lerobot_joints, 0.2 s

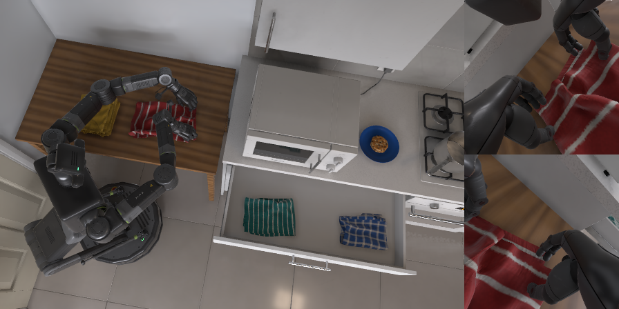R joints 98 -6 -97 63 59 -95 109, 593 56 803, -4 3 -100, 77 -64 -5, 47, tips 15 16 125, 24 78 125, 6 78 125, -10 40 66, -22 39 60. L joints 86 32 -68 55 99 -66 -45, 674 188 822, 2 -3 -100, -48 88 -4, 38, tips 15 -21 124, 21 -73 125, 4 -74 125, -13 -74 121, -28 -76 109. Torso joints 181. Base. Camera 349 -611 2441, 22 26 -94, 84 -55 5
{"right_j1.pos": 97.8, "right_j2.pos": -6.2, "right_j3.pos": -96.9, "right_j4.pos": 62.6, "right_j5.pos": 59.1, "right_j6.pos": -94.8, "right_j7.pos": 109.3, "right_grip.pos": 49, "right_thumb_x.pos": 14.8, "right_thumb_y.pos": 15.8, "right_thumb_z.pos": 124.5, "right_index_x.pos": 23.8, "right_index_y.pos": 77.8, "right_index_z.pos": 125.4, "right_middle_x.pos": 6.4, "right_middle_y.pos": 77.8, "right_middle_z.pos": 125.3, "right_ring_x.pos": -9.8, "right_ring_y.pos": 40.2, "right_ring_z.pos": 65.9, "right_little_x.pos": -21.6, "right_little_y.pos": 39.1, "right_little_z.pos": 59.9, "left_j1.pos": 86.3, "left_j2.pos": 31.6, "left_j3.pos": -68.1, "left_j4.pos": 55.1, "left_j5.pos": 98.6, "left_j6.pos": -66.1, "left_j7.pos": -45.2, "left_grip.pos": 39, "left_thumb_x.pos": 14.6, "left_thumb_y.pos": -20.6, "left_thumb_z.pos": 123.9, "left_index_x.pos": 21.1, "left_index_y.pos": -73.2, "left_index_z.pos": 125.1, "left_middle_x.pos": 4.4, "left_middle_y.pos": -73.5, "left_middle_z.pos": 125.3, "left_ring_x.pos": -12.7, "left_ring_y.pos": -73.7, "left_ring_z.pos": 121.4, "left_little_x.pos": -27.5, "left_little_y.pos": -75.7, "left_little_z.pos": 109.4, "t1.pos": 180.8, "forward.pos": 0.0, "left.pos": 0.0, "turn_left.pos": 0.0}

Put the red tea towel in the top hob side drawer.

{"right_j1.pos": 95.8, "right_j2.pos": -6.3, "right_j3.pos": -95.4, "right_j4.pos": 62.1, "right_j5.pos": 56.7, "right_j6.pos": -95.4, "right_j7.pos": 108.9, "right_grip.pos": 49, "right_thumb_x.pos": 14.9, "right_thumb_y.pos": 15.5, "right_thumb_z.pos": 124.5, "right_index_x.pos": 23.9, "right_index_y.pos": 78.3, "right_index_z.pos": 125.4, "right_middle_x.pos": 6.5, "right_middle_y.pos": 78.3, "right_middle_z.pos": 125.2, "right_ring_x.pos": -9.9, "right_ring_y.pos": 40.2, "right_ring_z.pos": 65.7, "right_little_x.pos": -21.4, "right_little_y.pos": 39.1, "right_little_z.pos": 60.0, "left_j1.pos": 86.5, "left_j2.pos": 31.5, "left_j3.pos": -68.0, "left_j4.pos": 54.9, "left_j5.pos": 98.7, "left_j6.pos": -66.4, "left_j7.pos": -45.4, "left_grip.pos": 40, "left_thumb_x.pos": 14.4, "left_thumb_y.pos": -20.6, "left_thumb_z.pos": 123.9, "left_index_x.pos": 21.1, "left_index_y.pos": -73.3, "left_index_z.pos": 125.1, "left_middle_x.pos": 4.4, "left_middle_y.pos": -73.6, "left_middle_z.pos": 125.2, "left_ring_x.pos": -13.0, "left_ring_y.pos": -73.2, "left_ring_z.pos": 121.3, "left_little_x.pos": -27.6, "left_little_y.pos": -76.1, "left_little_z.pos": 109.4, "t1.pos": 180.2, "forward.pos": 0.0, "left.pos": -0.1, "turn_left.pos": 0.0}
